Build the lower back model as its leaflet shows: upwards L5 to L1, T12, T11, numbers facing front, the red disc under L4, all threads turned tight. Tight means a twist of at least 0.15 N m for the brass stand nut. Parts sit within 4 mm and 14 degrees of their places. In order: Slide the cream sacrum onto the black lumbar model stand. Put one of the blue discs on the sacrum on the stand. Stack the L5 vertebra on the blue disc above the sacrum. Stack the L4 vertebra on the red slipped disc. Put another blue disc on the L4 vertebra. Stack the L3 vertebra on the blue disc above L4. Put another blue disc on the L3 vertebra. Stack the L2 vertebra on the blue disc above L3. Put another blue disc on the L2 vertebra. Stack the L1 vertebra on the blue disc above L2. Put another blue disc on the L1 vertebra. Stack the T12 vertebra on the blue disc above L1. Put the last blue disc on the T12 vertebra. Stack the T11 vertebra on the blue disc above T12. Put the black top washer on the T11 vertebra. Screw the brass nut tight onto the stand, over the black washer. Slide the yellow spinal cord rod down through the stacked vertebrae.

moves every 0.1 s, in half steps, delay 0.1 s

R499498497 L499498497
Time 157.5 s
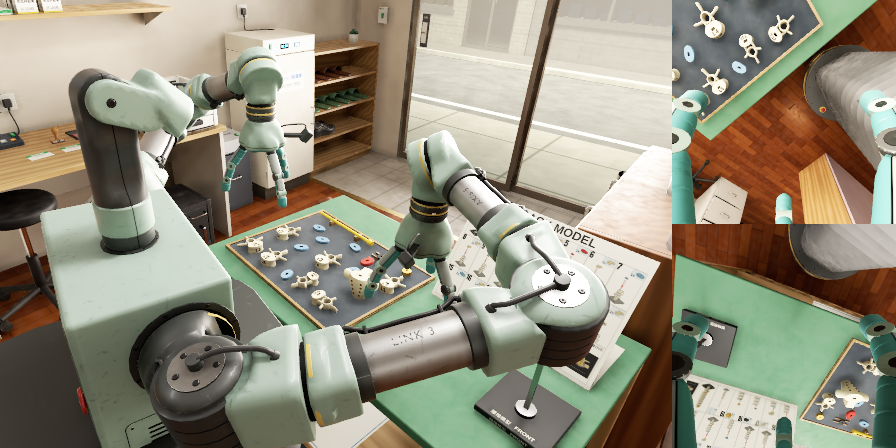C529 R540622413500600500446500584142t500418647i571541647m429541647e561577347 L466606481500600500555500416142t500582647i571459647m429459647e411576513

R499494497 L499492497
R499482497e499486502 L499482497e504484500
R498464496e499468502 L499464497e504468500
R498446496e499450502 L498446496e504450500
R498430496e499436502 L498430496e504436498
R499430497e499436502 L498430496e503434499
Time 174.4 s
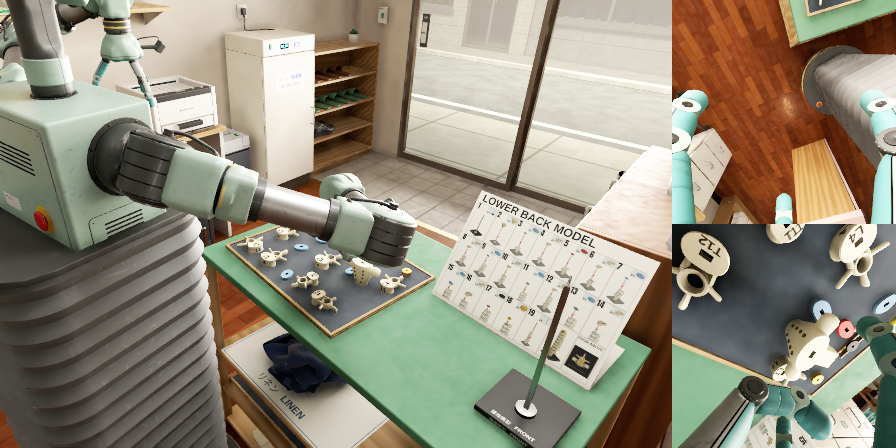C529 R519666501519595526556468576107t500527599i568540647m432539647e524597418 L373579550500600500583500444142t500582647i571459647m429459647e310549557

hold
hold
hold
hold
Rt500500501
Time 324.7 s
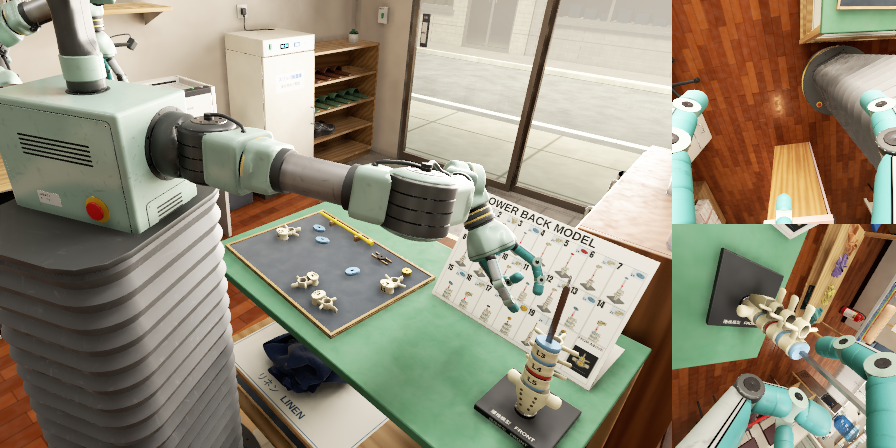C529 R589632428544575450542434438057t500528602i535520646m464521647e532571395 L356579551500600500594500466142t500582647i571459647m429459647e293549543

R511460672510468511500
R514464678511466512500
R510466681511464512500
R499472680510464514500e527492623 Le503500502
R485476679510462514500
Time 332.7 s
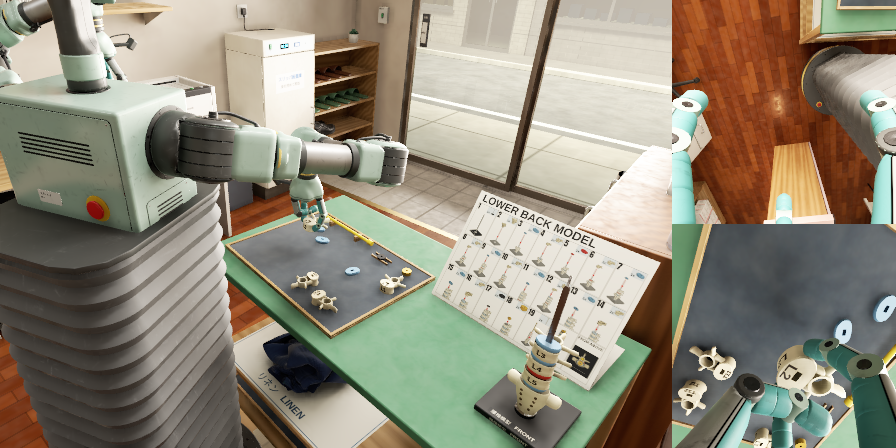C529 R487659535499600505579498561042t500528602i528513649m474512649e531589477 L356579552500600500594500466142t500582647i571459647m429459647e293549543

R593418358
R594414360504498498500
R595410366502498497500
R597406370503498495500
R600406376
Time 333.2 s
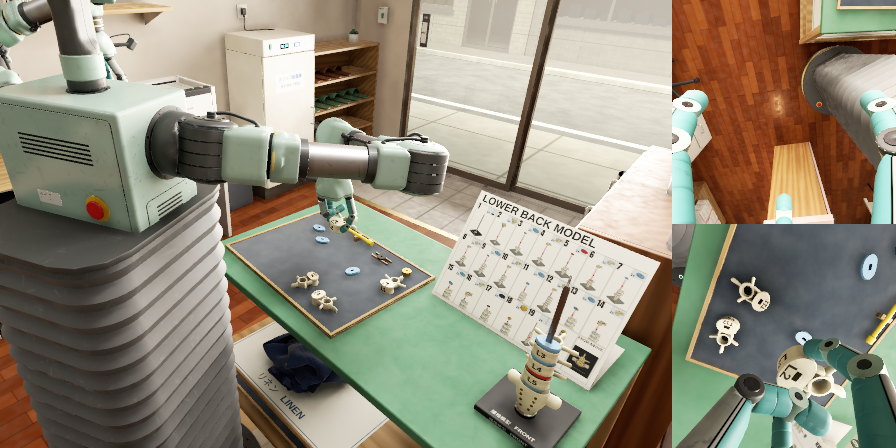C529 R506644509500600509578495562042t500528602i528513649m474512649e542578443 L356579552500600500594500466142t500582647i571459647m429459647e293549543

R607406381500498496500
R611408385499498494500
R620410391
R622412395498498496500
R625416394498498496500
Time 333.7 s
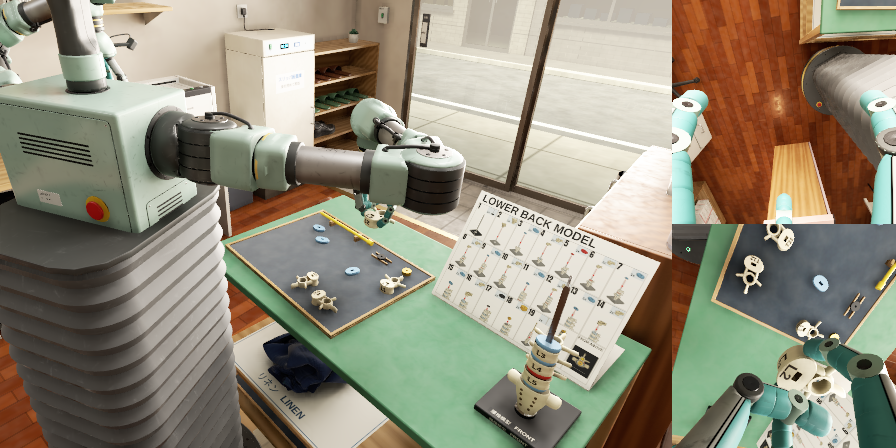C529 R527626487503599510577492563042t500528602i528513649m474512649e539570412 L356579551500600500594500466142t500582647i571459647m429459647e293549543

R626418392496498495500e468494419
R626426388495498497500
R627430383495498497500
R626434381494498499500
R625436378e485496472
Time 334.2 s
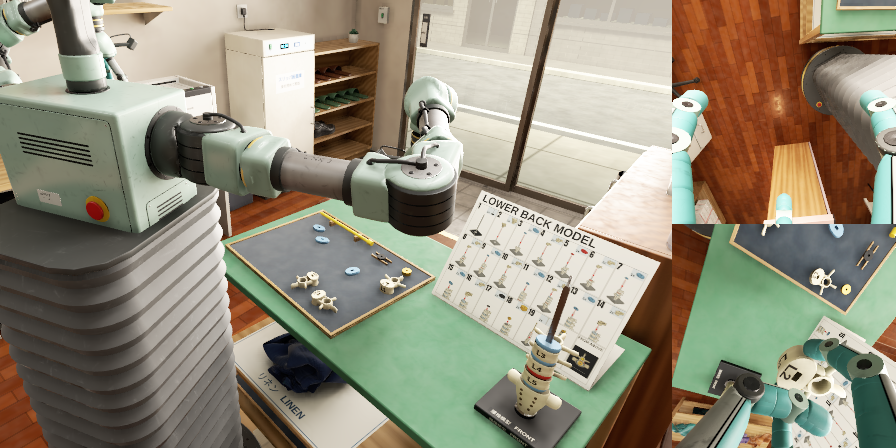C529 R551612466504600508576492564042t500528602i528513649m474512649e532568395 L356579552500600500594500466142t500582647i571459647m429459647e293549543

R620440375496498500500e490500482
R616444370496498500500
R608450360496498500500
R601454353496498500500e490468486
R595458347494498501500e491456492
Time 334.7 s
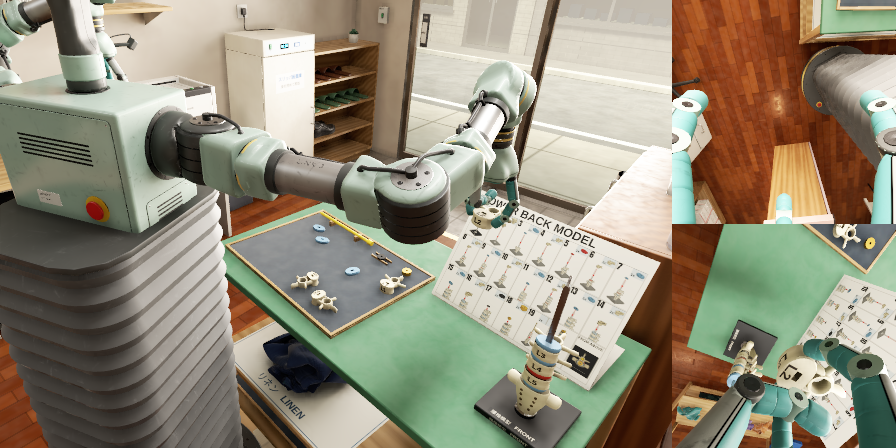C529 R575601442504600506575493566042t500528602i528513649m474512649e529567389 L357579552500600500594500466142t500582647i571459647m429459647e293549543

R593458346e500452507
R590462351496498500500e512462526
R582470365496498500500e519472542
R563492395496498500500e521482542
R542514429
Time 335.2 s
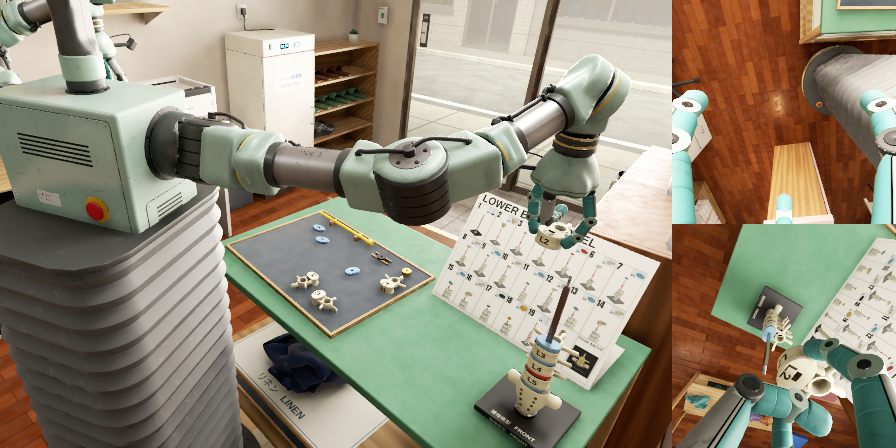C529 R593593414502600504574496567042t500528602i527513649m474512649e529560391 L356579551500600500594500466142t500582647i571459647m429459647e293549543

R523526460
R510528480
R501518491
hold
hold
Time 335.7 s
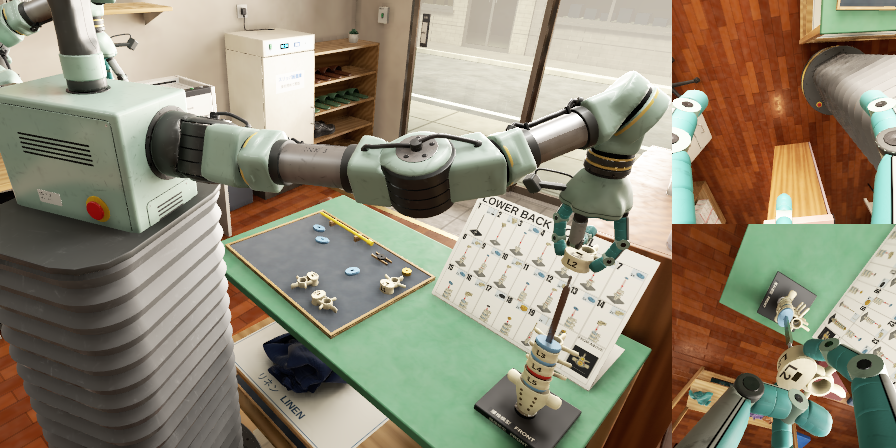C529 R599597405502600503574497567042t500528602i527513649m474512649e531560394 L357579552500600500594500466142t500582647i571459647m429459647e293549543

hold
hold
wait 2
R496496500
R493496500
hold
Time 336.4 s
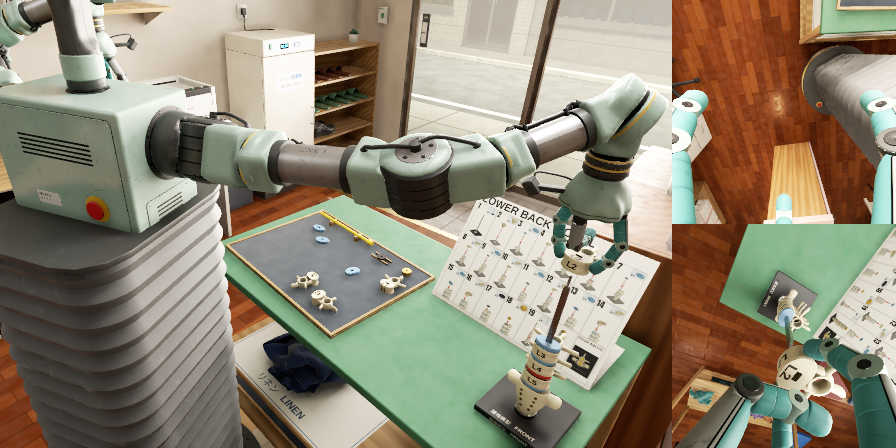C529 R599598405502600502574497567042t500528602i527513649m474512649e531560393 L357579551500600500594500466142t500582647i571459647m429459647e293549543

hold
hold
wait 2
R497498498500498500500
R497502498498496499500
R498506496498494499500
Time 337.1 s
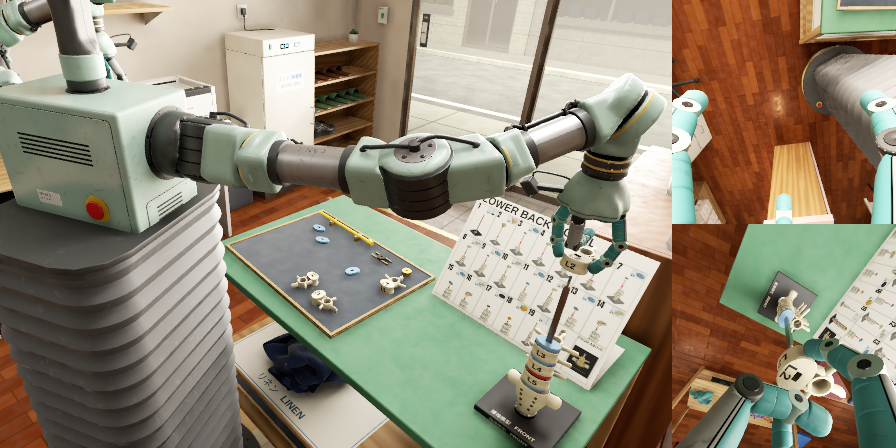C529 R598598405502600502574497567042t500528602i527513649m474512649e530560393 L357579551500600500594500466142t500582647i571459647m429459647e293549543

R498510496499492497500
R498512496499492497500
R498512496499492497500
R497512498
R497512498
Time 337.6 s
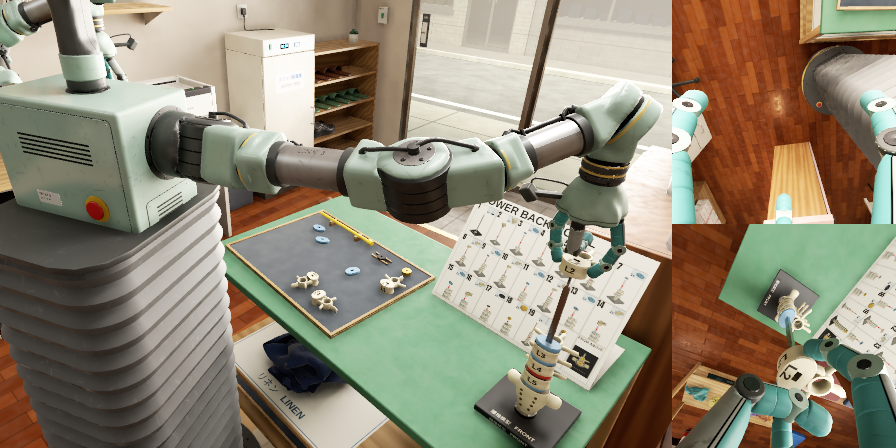C529 R598600404503600501571497571042t500528602i527513649m474512649e530561392 L357579551500600500594500466142t500582647i571459647m429459647e293549543

R497510498
R497506498
R498504499
hold
hold
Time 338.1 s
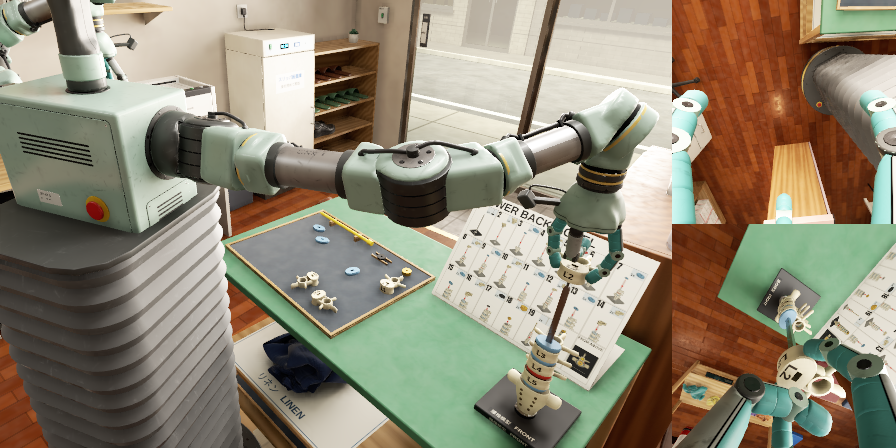C529 R598603404504600501570497572042t500528602i527513649m474512649e529561391 L357579551500600500594500466142t500582647i571459647m429459647e293549543

hold
hold
R497502498
R497508498
R497520498504500498500
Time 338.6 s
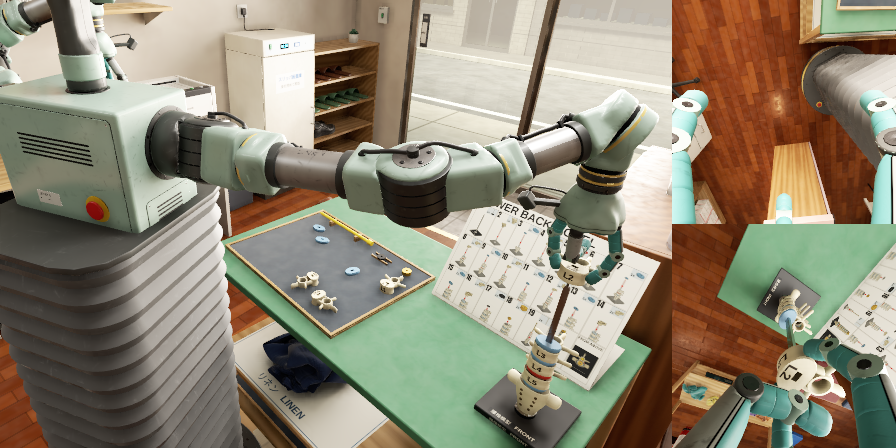C529 R599603404504600501570497572042t500528602i527513649m474512649e530561391 L357579551500600500594500466142t500582647i571459647m429459647e293549543

R495526497507500493500
R493528496517500484500
R492526495525500475500
R491524492531500470500
R491522492536500466500
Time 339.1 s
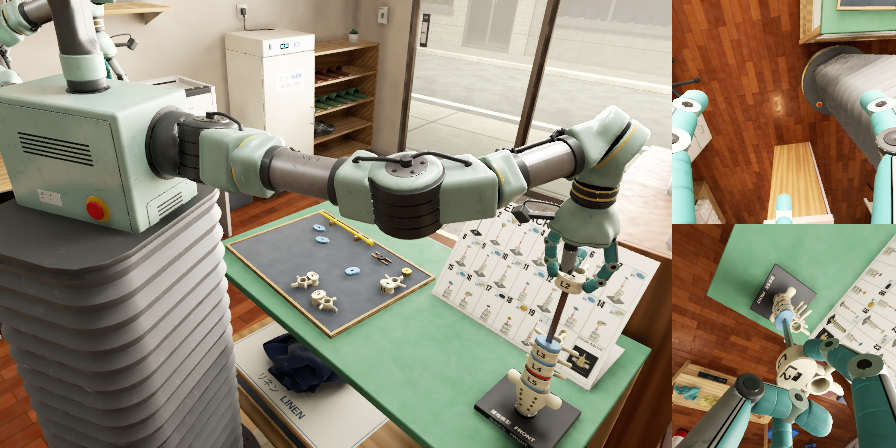C529 R599608404510599507569488571042t500528602i528513649m474511649e526564384 L357579552500600500594500466142t500582647i571459647m429459647e293549543

R492522495539500463500e436572425
R492524495539500463500e433584433
R493532496538500465500e435596445
R495542497533500469500e444594461
R495566497524500477500e455592477
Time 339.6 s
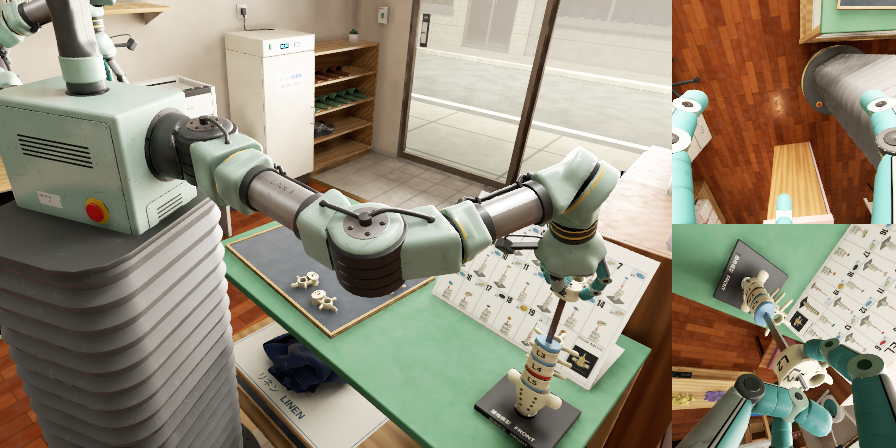C529 R598613404532590530563456564042t500528602i527513649m474511649e513576370 L357579551500600500594500466142t500582647i571459647m429459647e293549543

R497590498514500485500
R497604498
R497606498
R498590499
R497570498
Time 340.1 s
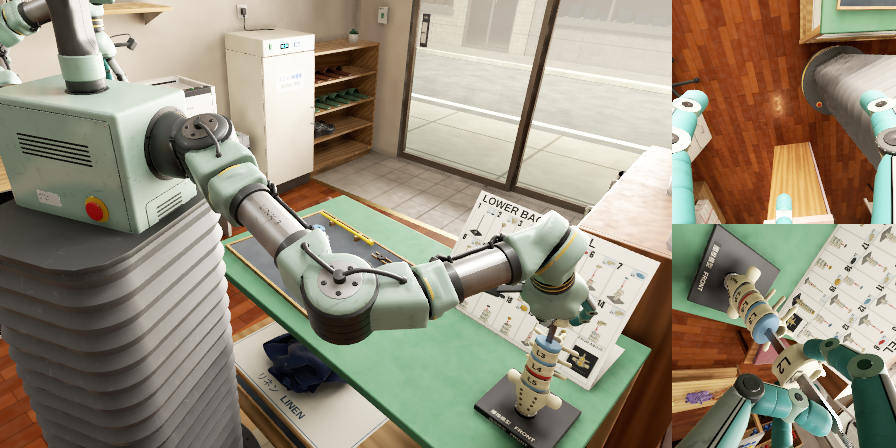C529 R598629404541583539557444559042t500528602i528513649m474511649e506592367 L357579551500600500594500466142t500582647i571459647m429459647e293549543

R498546499e496532510
R496526500
R497512498
R497504498
hold
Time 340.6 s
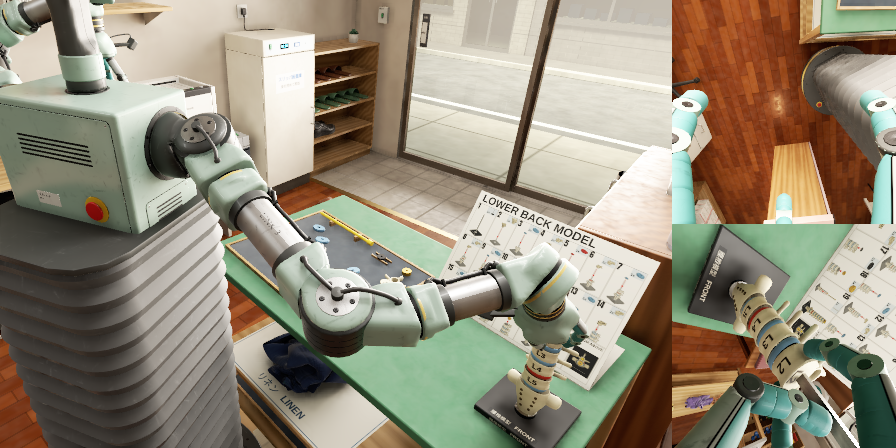C529 R598639404541582539557443559042t500528602i528513649m474511649e505598369 L357579551500600500594500466142t500582647i571459647m429459647e293549543

hold
hold
hold
R498498499i511506500m490506500
hold
Ri511506500m490505500
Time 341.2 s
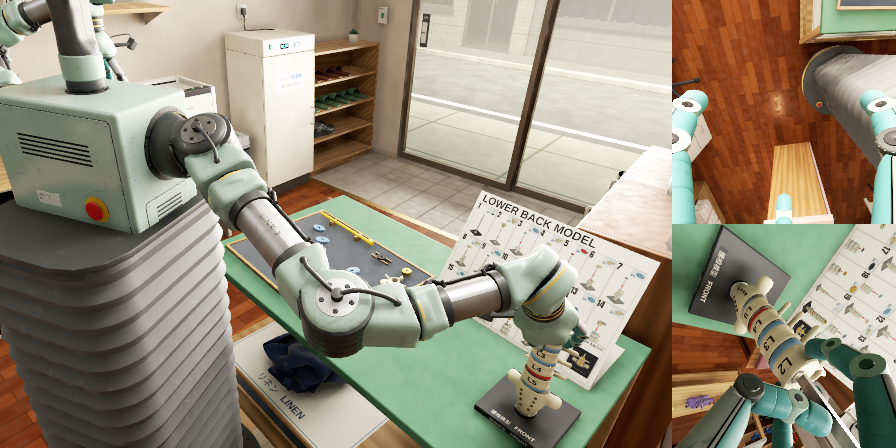C529 R598639404541582539557444559047t500528602i531515649m472514649e505598369 L357579551500600500594500466142t500582647i571459647m429459647e293549543

Ri506504499m491505499
Ri500502499m497503499
Ri498501499m500503499
Rm502501499
Ri498500499m501501499
hold
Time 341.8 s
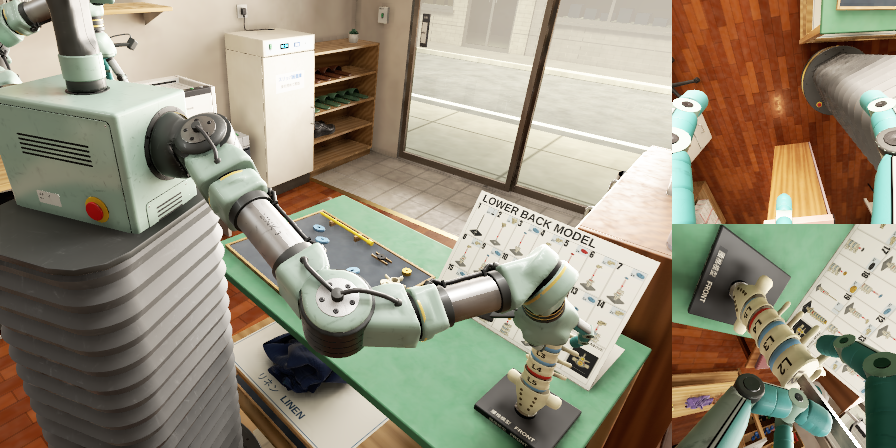C529 R598639404541582539557443559058t500528602i536520647m464520647e505598369 L357579551500600500594500466142t500582647i571459647m429459647e293549543

hold
R489490491
R481484481
R464472463
R451460451
R435448441
R428438446
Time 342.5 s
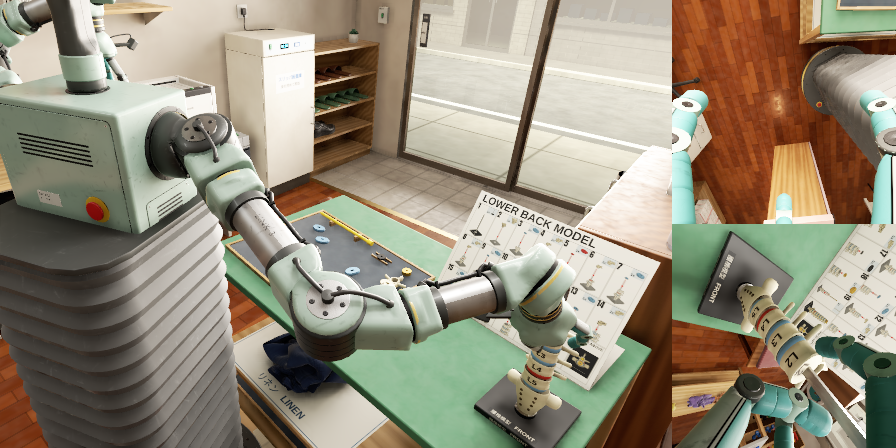C529 R594637400541582539557443559058t500528602i535520647m464521647e501597365 L357579552500600500594500466142t500582647i571459647m429459647e293549543

R433434487e449474461
R446432537502498501500
R465434598
R477438639e529460506
R484440662e553456521
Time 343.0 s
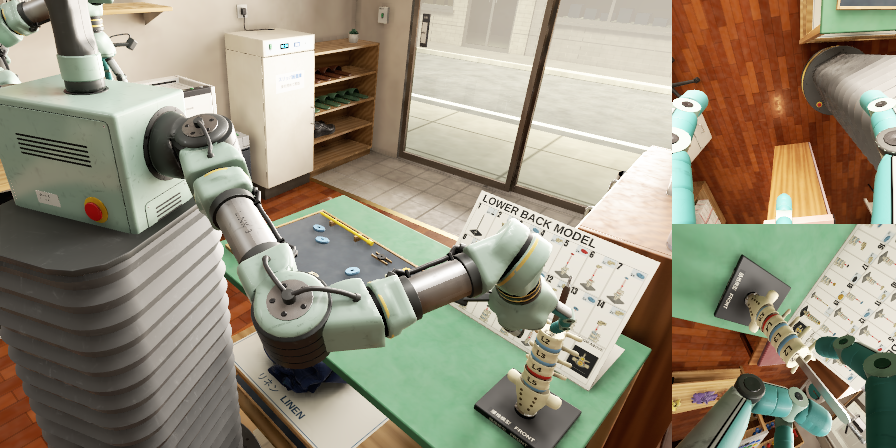C529 R583625399541582539557443559058t500528602i535520647m464521647e493591358 L356579551500600500594500466142t500582647i571459647m429459647e293549543

R485442672500498500500e564456530 L498498499
R477444674e569450536
R468446673503496499500e572448543
R455452675e574454551
R446456674e578456560
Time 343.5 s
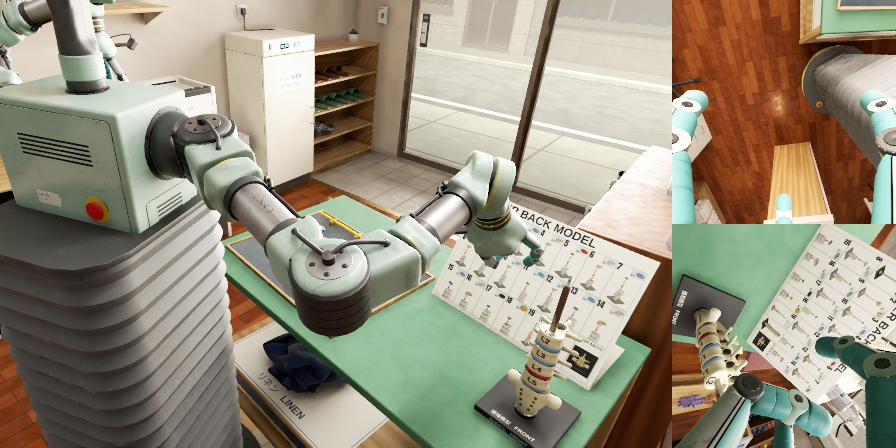C529 R580614431540583539557444560058t500528602i535520647m464521647e504582364 L357579552500600500594500466142t500582647i571459647m429459647e293549543

R439460674e584456573
R433466673501498498500e586458584
R427478671e587464594
R420488670503496499500e586472608
R415502666
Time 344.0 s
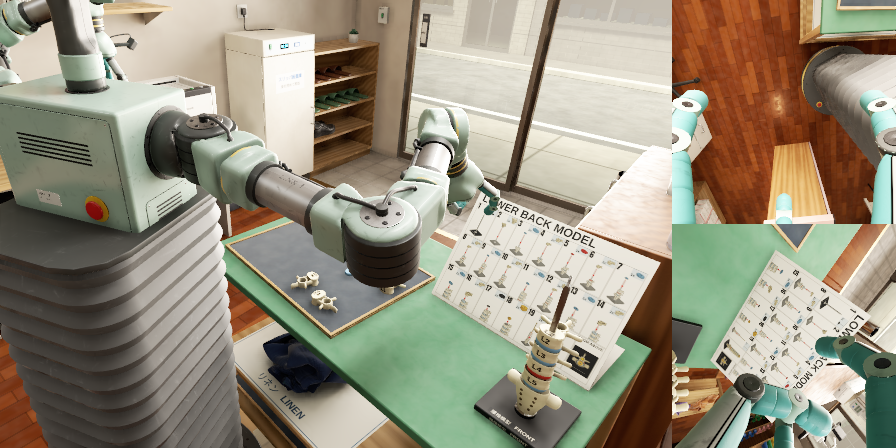C529 R570608465540582541556443560058t500528602i535520647m464521647e520574377 L357579552500600500594500466142t500582647i571459647m429459647e293549543

R412512664
R410526660502498501500
R409540658
R409554653502496501500
R412566650
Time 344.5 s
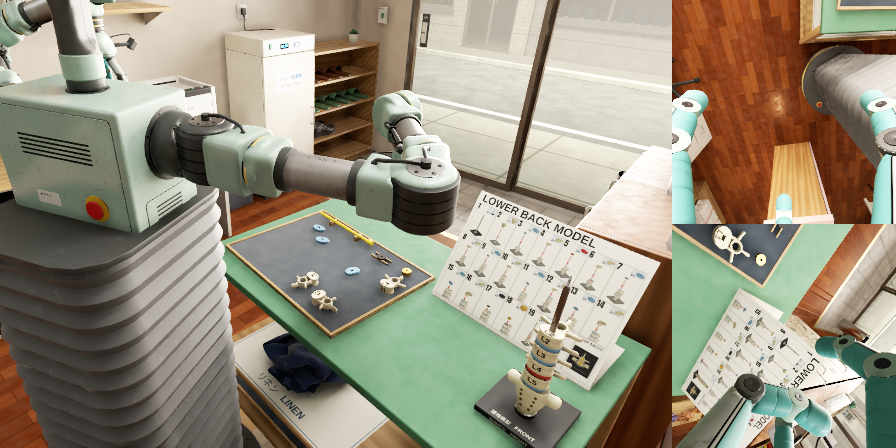C529 R554611497539582542555442561058t500528602i535520647m464521647e535569402 L356579552500600500594500466142t500582647i571459647m429459647e293549543

R411576647503496499500
R411582643
R410592637e507530681
R409596632503498499500e492538679
R406600628e479548673
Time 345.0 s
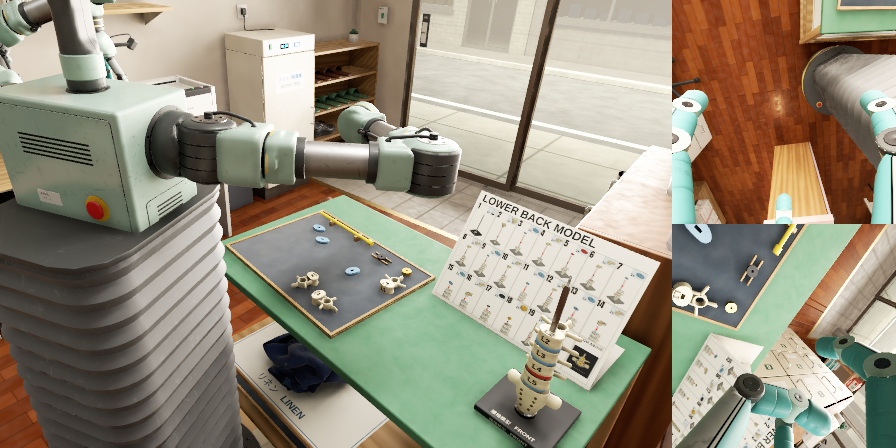C529 R538625525539582543554442561058t500528602i535520647m464521647e542573435 L356579552500600500594500466142t500582647i571459647m429459647e293549543

R406602625e465556669
R402604620
R398606615501496498500
R390606608
R386606604
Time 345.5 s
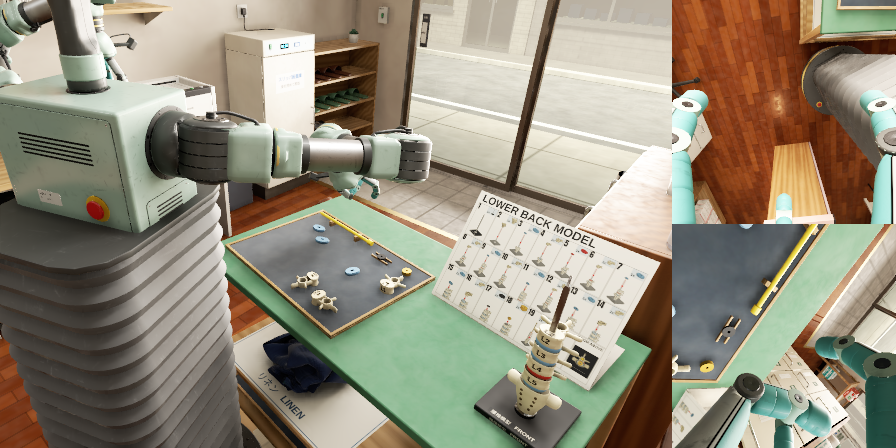C529 R520645550539581544553442561058t500528602i535520647m464521647e536583467 L356579552500600500594500466142t500582647i571459647m429459647e293549543

R384606600502498501500
R384606595502498501500
R394604587e394576602
R407600574e399568583
R435584551e420556556
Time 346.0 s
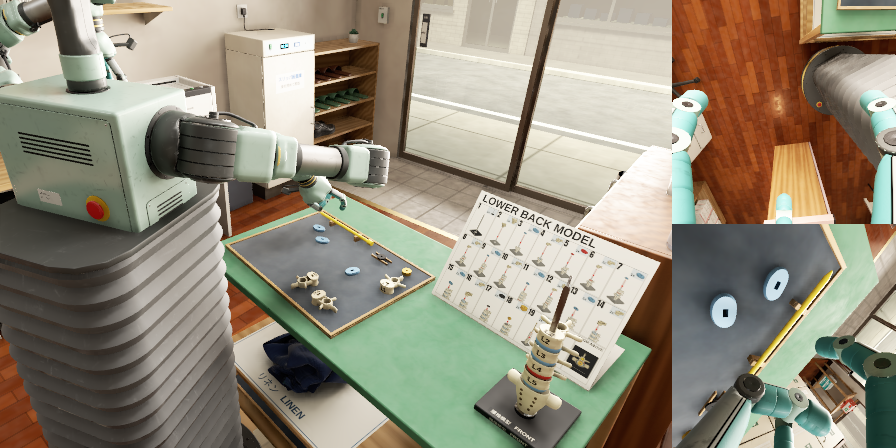C529 R499666569538581544552442562058t500528602i535520647m464521647e519598491 L356579552500600500594500466142t500582647i571459647m429459647e293549543

R460562530e447540533
R484536511
hold
hold
hold
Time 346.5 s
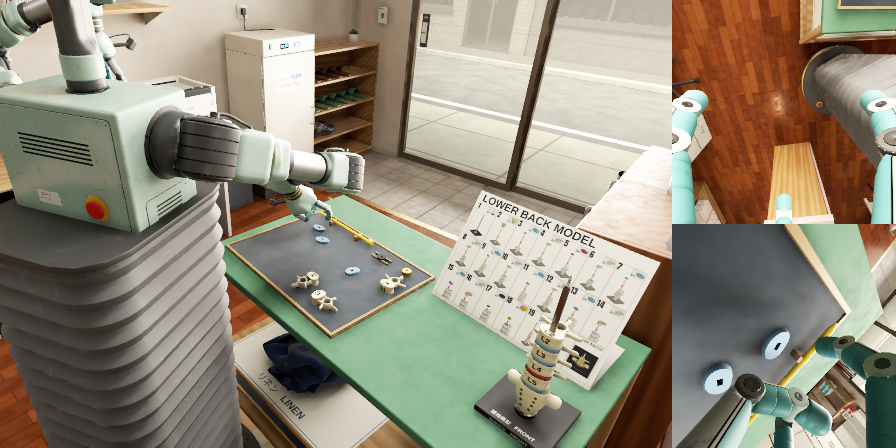C529 R490679577538581545552441562058t500528602i535520647m464521647e509605498 L356579552500600500594500466142t500582647i571459647m429459647e293549543

hold
R501498498
hold
R501504498
R501512498
R499528497500498500500
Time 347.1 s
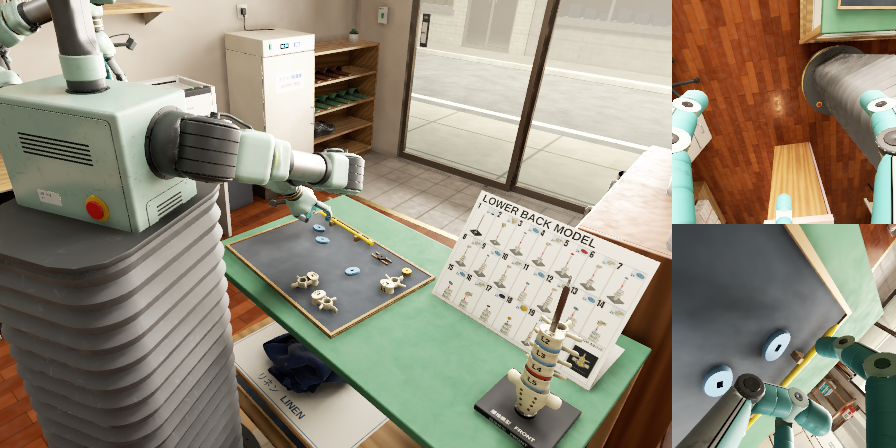C529 R490679577538581545552441562058t500528602i535520647m464521647e509606498 L356579552500600500594500466142t500582647i571459647m429459647e293549543

R499544497
R499550497
R500544496
R501530498
hold
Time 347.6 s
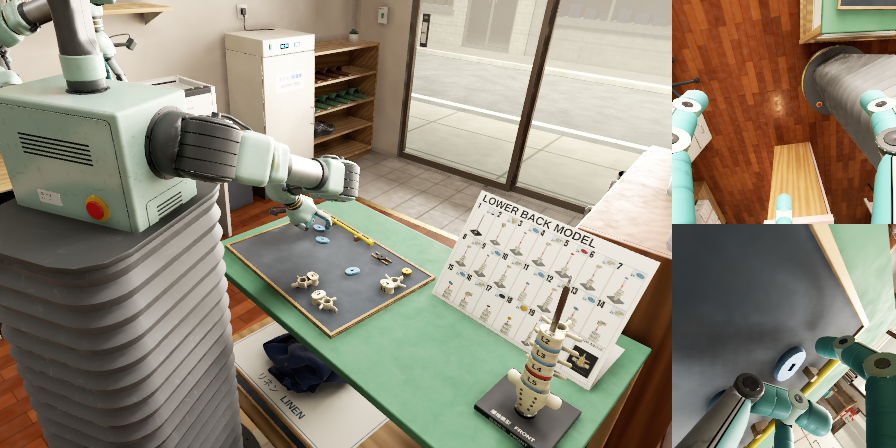C529 R490687577538581545551441563058t500528602i535520647m464521647e506610498 L356579552500600500594500466142t500582647i571459647m429459647e293549543

hold
hold
R500498496
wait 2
Ri491495501m509495501
hold
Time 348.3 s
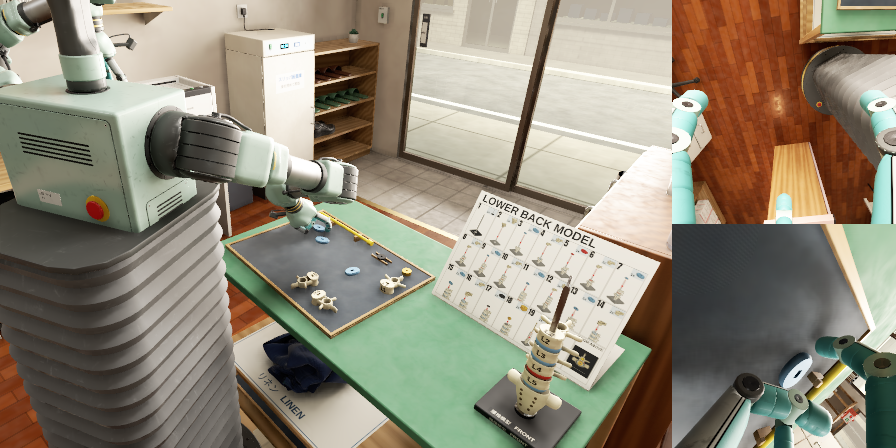C529 R490689577537581545551441563057t500528602i535520647m464520647e505611498 L356579552500600500594500466142t500582647i571459647m429459647e293549543

Ri491495501m510495501
Ri490494499m511494499
Ri490494499m511494498
Ri489493498m511493497
Ri489495498m510495498
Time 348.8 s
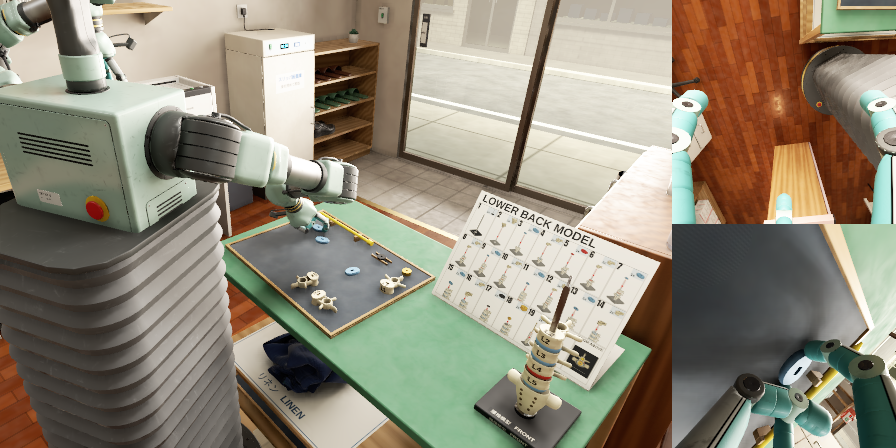C529 R490689577538581545551441563043t500528602i527515649m474514648e505611498 L356579552500600500594500466142t500582647i571459647m429459647e293549543

Rm510497498
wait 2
R499488497
R502472497
R508444491e524466499
R521418482e541452490
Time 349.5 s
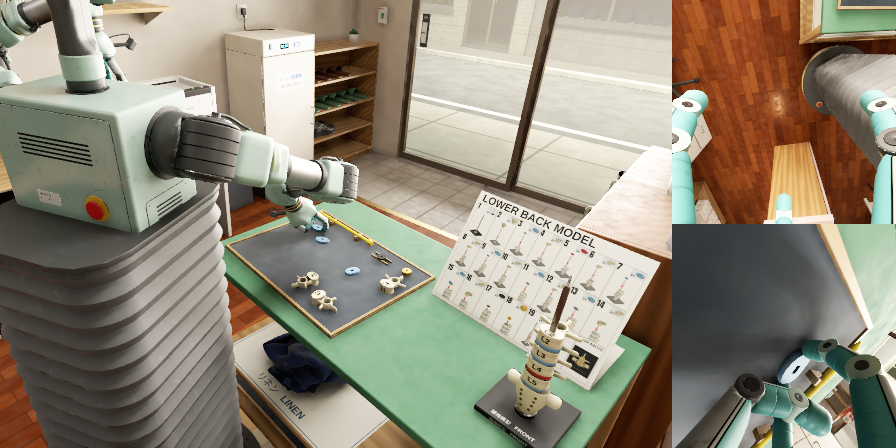C529 R490688577537581545551441563041t500528602i526512649m474513649e506611498 L356579552500600500594500466142t500582647i571459647m429459647e293549543

R544404459e566438470
R570398437500502500500
R594398417
R609398405500504500500
R616398398
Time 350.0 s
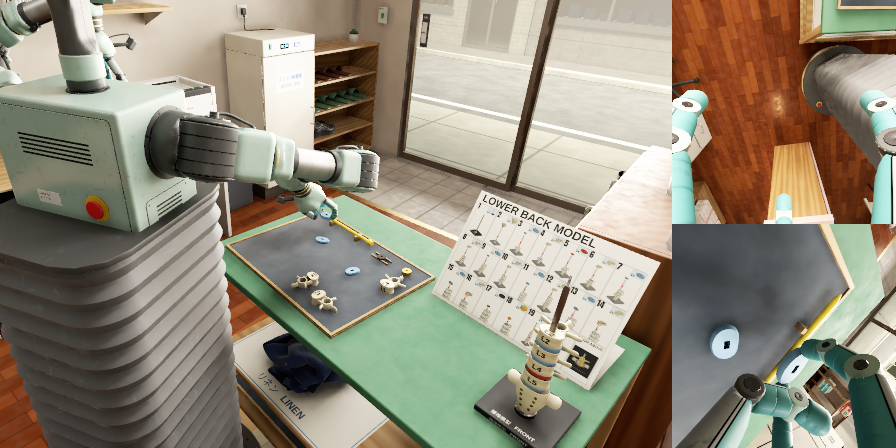C529 R499671569538581545552441562041t500528602i526512649m474513649e519600491 L356579552500600500594500466142t500582647i571459647m429459647e293549543

R616398393e589428376
R610398387500504500500e580426368
R605396384e569422362
R598396380500504500500
R595396378500504500500
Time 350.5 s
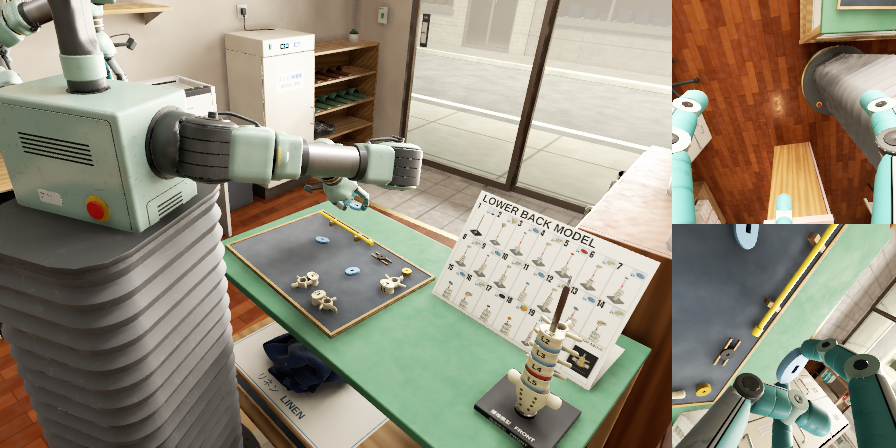C529 R520652549539581545553441561041t500528602i526511649m474513649e536586467 L356579552500600500594500466142t500582647i571459647m429459647e293549543

R592396376
R591396373500504500500
R589396372501504498500
R589398369
R587400368501504498500
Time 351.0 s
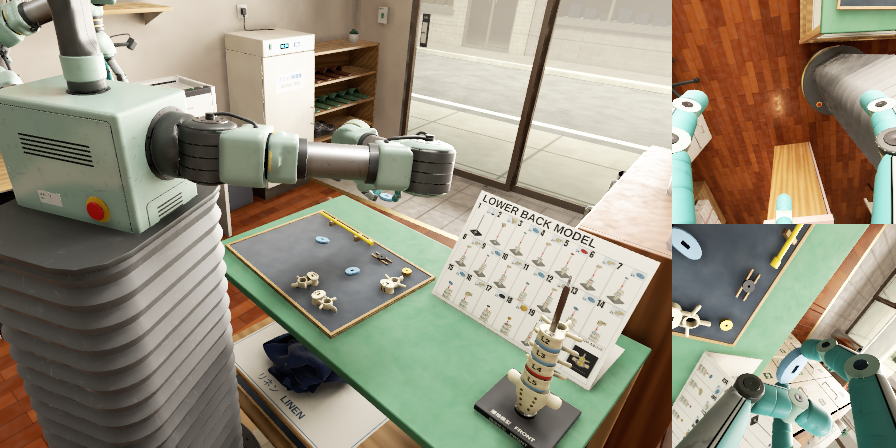C529 R538633526539581544554441560041t500528602i526511649m474513649e542575435 L356579551500600500594500466142t500582647i571459647m429459647e293549543

R588402366500504500500
R589408365500504500500
R592412364500504500500
R593418362500504500500
R594422360500504500500e447502385
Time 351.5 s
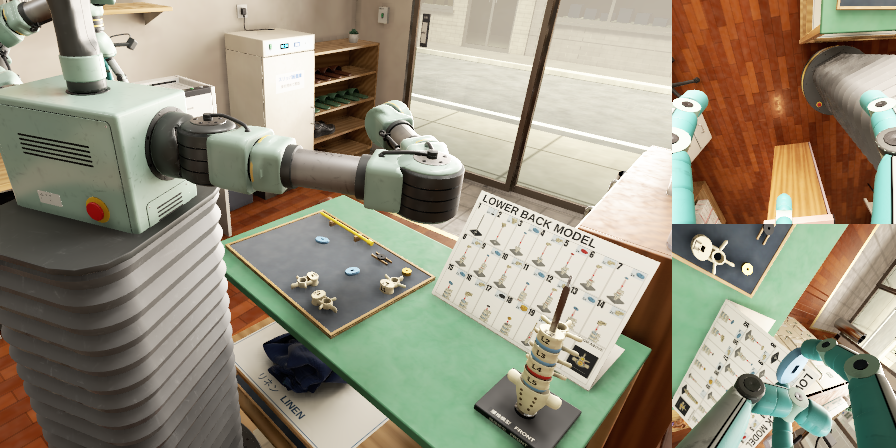C529 R556615501541580544555440558041t500528602i526511649m474513649e536570405 L356579551500600500594500466142t500582647i571459647m429459647e293549543

R593430355500504500500e441510398
R590436351501504498500e444514409
R589446346501504498500e445516419
R585454341501504498500e445516426
R581458339498504499500e451518439
